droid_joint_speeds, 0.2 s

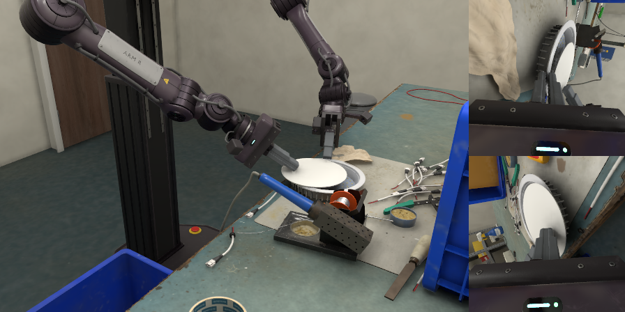R joints 18 46 -77 90 18 -14 -41, 471 -115 54, 71 41 -57, -49 -28 -82, 0. L joints 28 24 -62 56 -26 22 -71, 504 5 37, 30 -83 -46, 16 -43 89, 4. Torso joints 859. Camera 853 -907 471, -51 75 -41, 83 56 -1

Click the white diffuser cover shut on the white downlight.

[0.12, -0.09, -0.03, -0.09, -0.07, -0.03, 0.06, 1.00, 0.00, 0.01, 0.01, 0.02, 0.00, -0.01, 0.01, 1.00, -0.004]
